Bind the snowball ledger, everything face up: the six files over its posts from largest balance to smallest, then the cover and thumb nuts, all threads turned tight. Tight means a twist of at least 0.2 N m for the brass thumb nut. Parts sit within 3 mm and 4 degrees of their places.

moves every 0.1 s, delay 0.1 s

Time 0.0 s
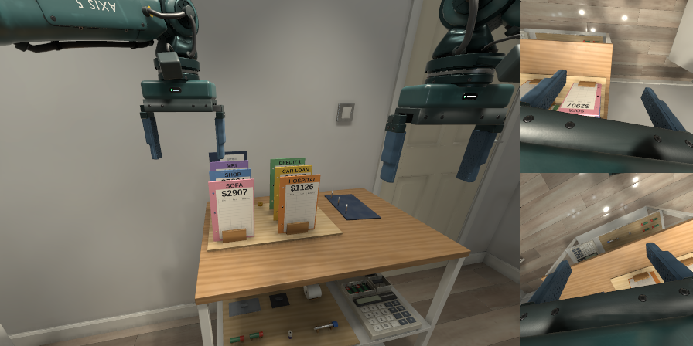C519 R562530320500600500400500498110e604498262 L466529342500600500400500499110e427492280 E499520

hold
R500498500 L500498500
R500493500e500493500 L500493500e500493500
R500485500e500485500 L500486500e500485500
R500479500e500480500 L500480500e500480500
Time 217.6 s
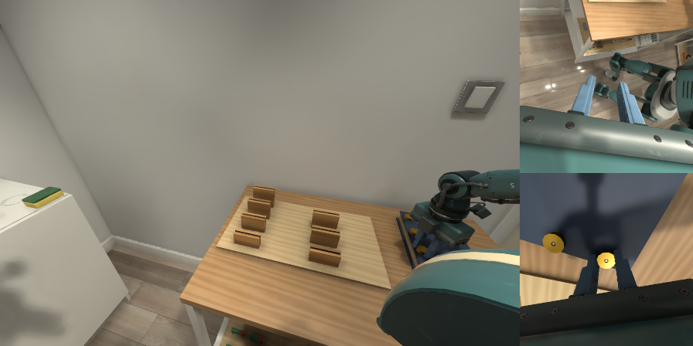C530 R610618342499600499512500401023e617523279 L411544286552582521571472435033e373521202 E472530

hold
hold
R501501500500518499500
R501501500500531499500
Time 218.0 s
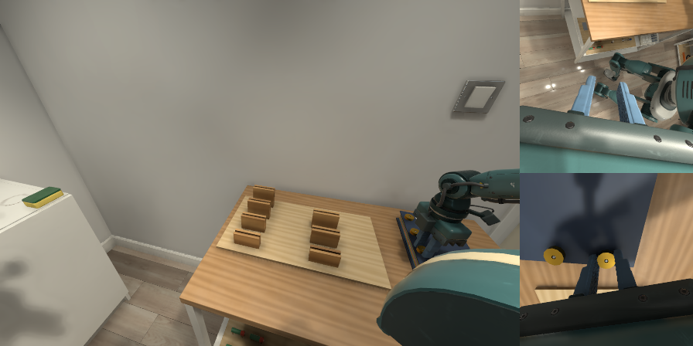C530 R610618342499600499495499400023e617523279 L411544286552582521571472435033e373521202 E472530

R501501500500522500500
R501501500500508500500
hold
hold
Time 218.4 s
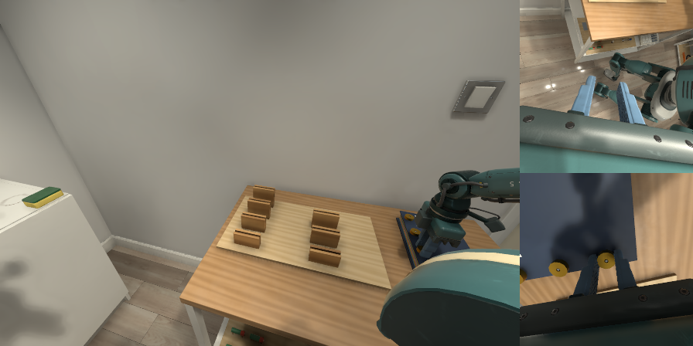C530 R610618342499600500466499406023e617522280 L411544286552582521571472435033e373521202 E472530

R501501500500517499500
R501501500500531499500
R501501500500523500500
hold
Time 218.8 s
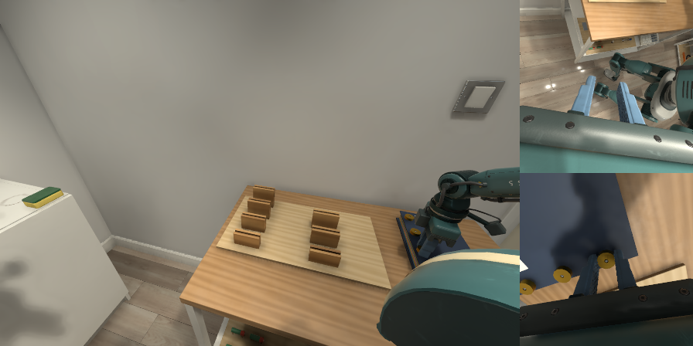C530 R610618342500600499446499416023e616521280 L411544286552582521571472435033e373521202 E472530

hold
R500501501500501499510
hold
hold
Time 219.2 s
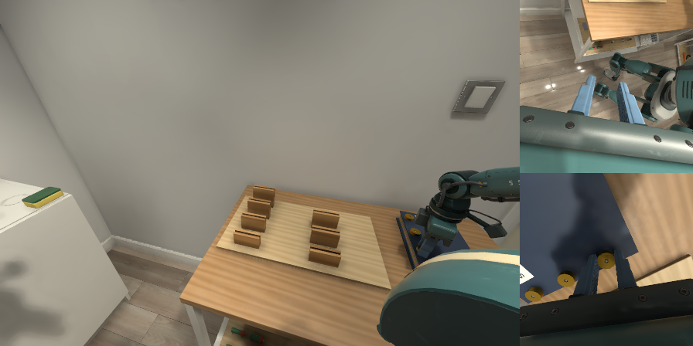C530 R610618342500600499440499420025e616520281 L411544286552582521571472435033e373521202 E472530

R500500500
R500500500500496500500
R500500500500475501500e503505495
R500500500500453501500
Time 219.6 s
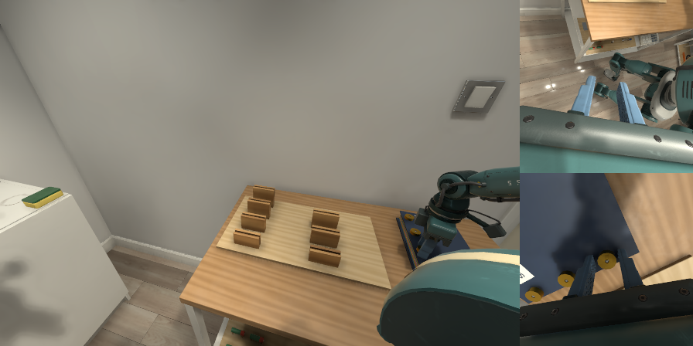C530 R610618342500600499441500419034e616520281 L411544286552582521571472435033e373521202 E472530

R500500500500444500500
R500500499500442500500
R500500499500442500500
R500500500500442500500e504508496
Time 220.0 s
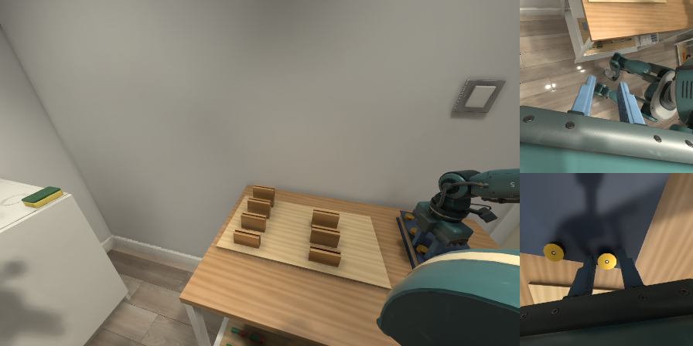C530 R610618342500600500517500401034e617523279 L411544286552582521571472435033e373521202 E472530

R499500501499442500500
R500500500499442500500
R500500500500441500500
R500500500500441500500
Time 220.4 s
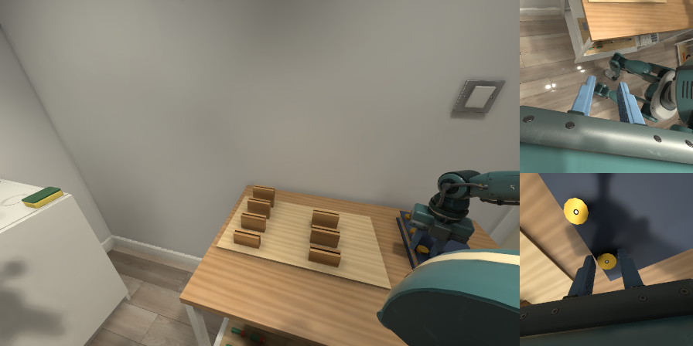C530 R610618342500600499587500451034e619525278 L411544286552583521571472435033e373521202 E472530

R500500500500442500500e503507496
R500500500500442500500
R500500500500442501500
R501500499499442500500
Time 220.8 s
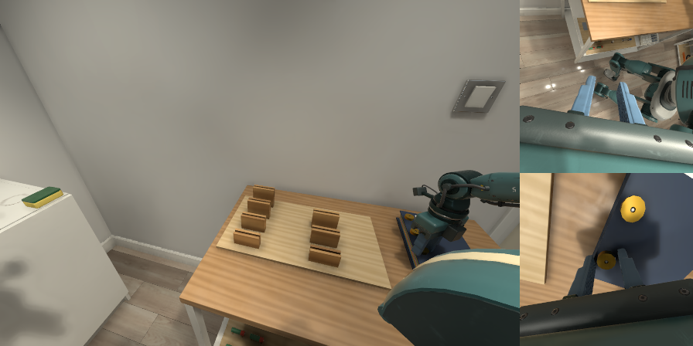C530 R610618342500600500592500538034e619527276 L411544286552582521571472435033e373521202 E472530

R500500500499442500500
R499500500500441500500
R500500500500441500500e502506497
R500500500499442500500
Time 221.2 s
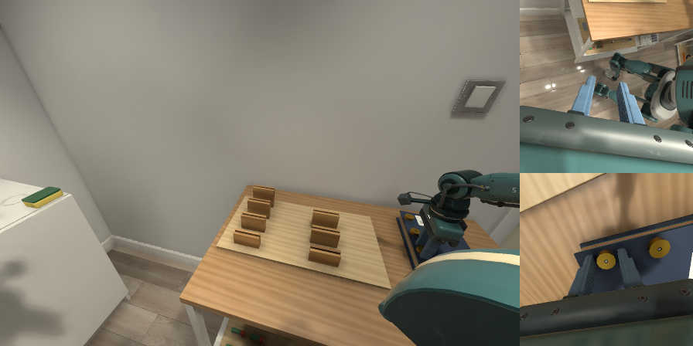C530 R610618342500600500528500596034e620528276 L411544286552582521571472435033e373521202 E472530

R500500500499442500500
R500500500500444501500
R500500500500454501500
R500500500500467500495
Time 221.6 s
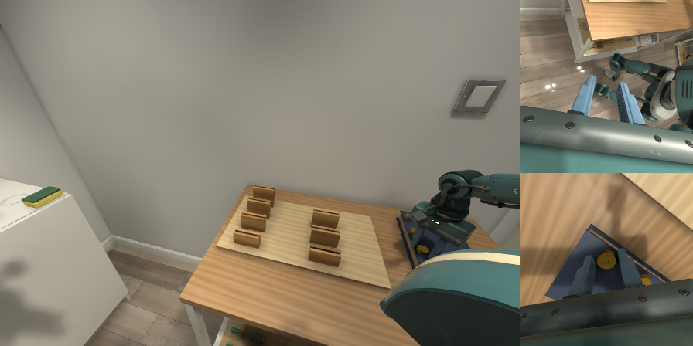C530 R610618342500600500443500582034e620530275 L411544286552582521571472435033e373521202 E472530

R500500500500482500500
R500500500500494500495
R501500500500499500495
R500500500500500500495
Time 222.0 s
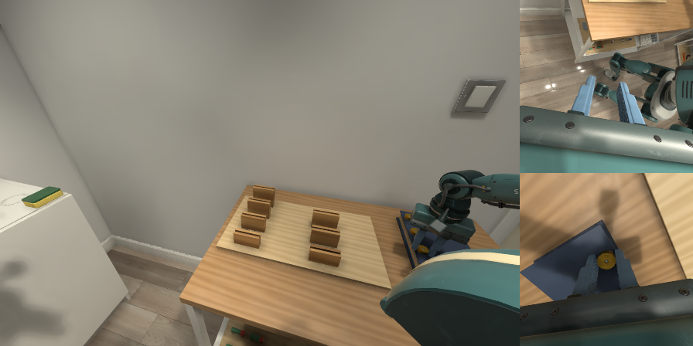C530 R610618342499600500420500560026e620530275 L411544286552583521571472435033e373521202 E472530

hold
R500500500500504500495e501503499
R500500500500522500500e501503499
R500500500500542500500
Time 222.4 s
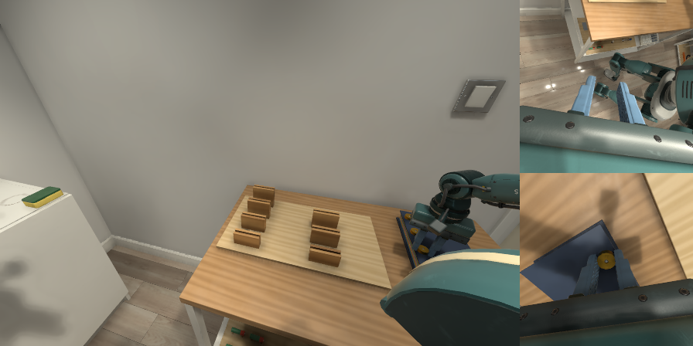C530 R610618342499600500421500562024e621531275 L411544286552582521571472435033e373521202 E472530

R500500500500551500500
R500500500500552499500
R501500500500551499500
R500501500500551500500e500500501
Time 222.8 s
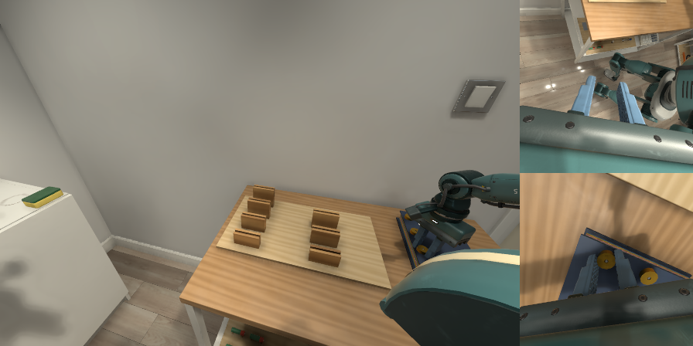C530 R610618342500600500480500598024e620529275 L411544286552583521571472435033e373521202 E472530

R500501500500552500500
R500501500500549500500
R500500500500530500500
R500500500500510500500
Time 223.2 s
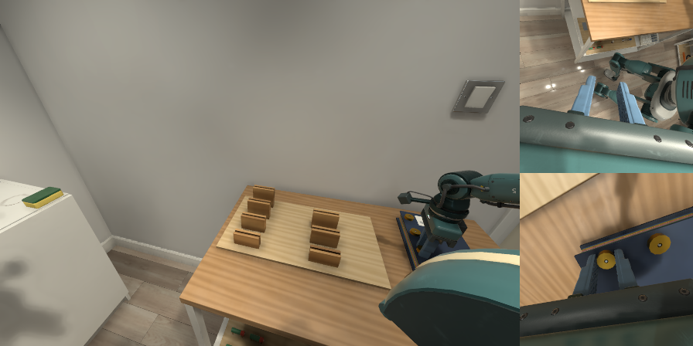C530 R610618342500600499553501585024e620529276 L411544286552582521571472435033e373521202 E472530

hold
R500500500500501500495
hold
R500500500500503500500
R500500500501517500500
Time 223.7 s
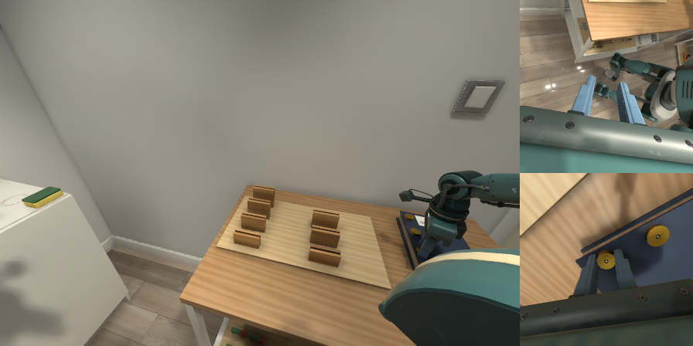C530 R610618342500600499560501580023e620528276 L411544286552582521571472435033e373521202 E472530

R500500500501529500500
R500500500500522500500
hold
hold
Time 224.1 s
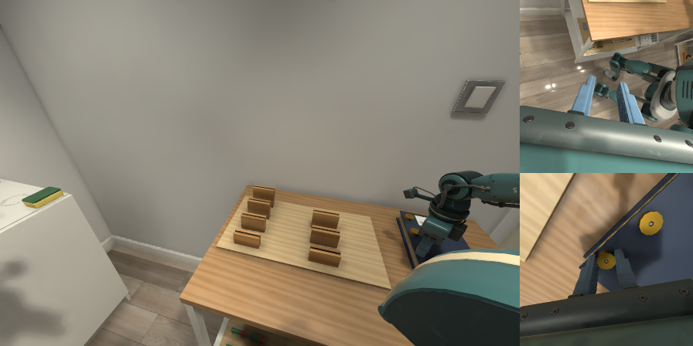C530 R610618342499600500580500560025e620527276 L411544286552582521571472435033e373521202 E472530

hold
R500500500500501500511
hold
hold
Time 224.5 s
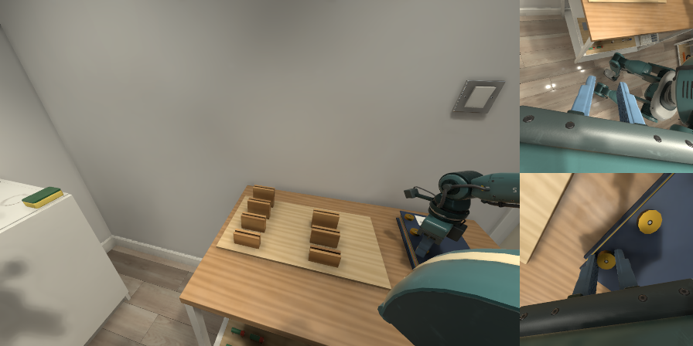C530 R610618342499600500581501559030e620527276 L411544286552582521571472435033e373521202 E472530

hold
R500493500
R500482500
R500475500500496500500
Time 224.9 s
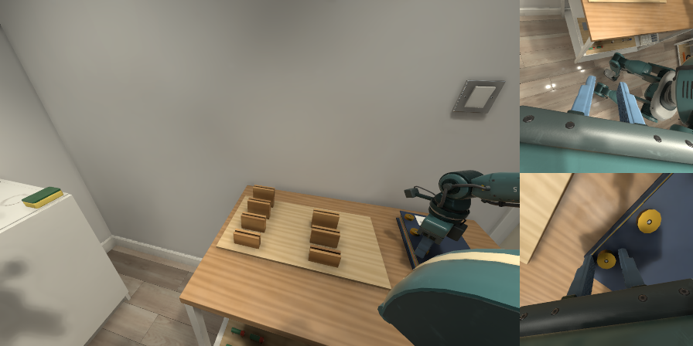C530 R610617342499600500581501558036e619527276 L411544286552583521571472435033e373521202 E472530

R500475500500489500500e501498491
R497473498500480500500e501498489
R493465494500472500500e500494485
R487466486500467500500e500493481
